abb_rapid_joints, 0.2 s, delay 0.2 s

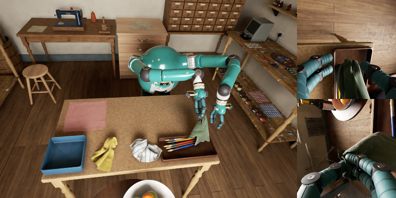R joints 135 26 -70 69 56 -86 -109, 676 89 289, 78 1 -63, -63 1 -78, 0, tips 0 -3 143, 12 6 145, -12 7 146. L joints 143 70 -111 88 -74 67 43, 636 241 148, 31 -2 -95, 95 0 31, 49, tips 0 34 146, 12 -32 147, -12 -32 147. Torso joints 373. Base. Camera 1262 -337 1000, -71 14 -69, 13 99 7
T_ROB_R: MoveAbsJ [135.1,26.0,-70.0,68.6,56.2,-86.3,-108.9], vmax, fine, tool0;
T_ROB_R: g_MoveTo 0.0;
T_ROB_R: Set_thumb [0.0,-3.5,142.7];
T_ROB_R: Set_index [11.5,6.3,145.5];
T_ROB_R: Set_middle [-11.5,6.7,145.7];
T_ROB_L: MoveAbsJ [143.0,69.9,-111.3,87.9,-74.1,66.8,42.6], vmax, fine, tool0;
T_ROB_L: g_MoveTo 49.0;
T_ROB_L: Set_thumb [0.0,33.6,145.5];
T_ROB_L: Set_index [11.5,-32.5,146.7];
T_ROB_L: Set_middle [-11.5,-32.5,146.6];
Set_torso [372.7];
Set_base [0.0,0.0,0.0];

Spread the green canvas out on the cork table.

T_ROB_R: MoveAbsJ [136.4,25.7,-70.2,68.4,54.5,-86.0,-108.7], vmax, fine, tool0;
T_ROB_R: Set_thumb [0.0,11.0,134.7];
T_ROB_R: Set_index [11.5,-6.9,139.2];
T_ROB_R: Set_middle [-11.5,-6.7,139.0];
T_ROB_L: MoveAbsJ [143.0,69.9,-111.3,87.9,-74.1,66.9,42.6], vmax, fine, tool0;
T_ROB_L: g_MoveTo 49.3;
T_ROB_L: Set_thumb [0.0,33.4,145.5];
T_ROB_L: Set_index [11.5,-32.0,146.7];
T_ROB_L: Set_middle [-11.5,-32.0,146.6];
